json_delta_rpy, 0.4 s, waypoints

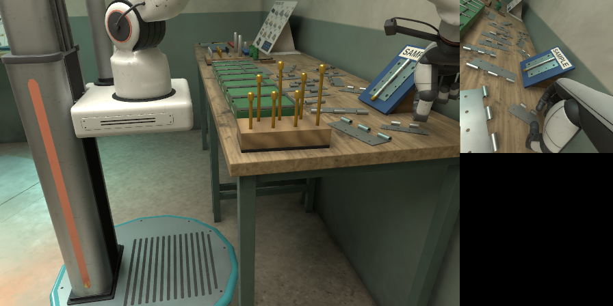R 699 -266 855, -2 2 -100, 59 81 0, 15, tips 24 41 155, 25 92 157, 9 62 106, -14 57 94, -31 56 85. Base. Camera 165 -906 1118, 13 89 -43, 99 -16 -2

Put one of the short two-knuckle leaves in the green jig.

{"arm": {"position": {"x": -11.9, "y": 16.2, "z": -22.1}, "rotation": {"roll": -0.5, "pitch": 0.2, "yaw": -0.5}, "grip": 0.10, "thumb": {"thumb_x": -0.3, "thumb_y": 0.3, "thumb_z": -0.6}, "index": {"index_x": -0.5, "index_y": -0.3, "index_z": -0.8}, "middle": {"middle_x": -0.1, "middle_y": 0.0, "middle_z": 0.1}, "little": {"little_x": 0.3, "little_y": 0.0, "little_z": 0.1}}}
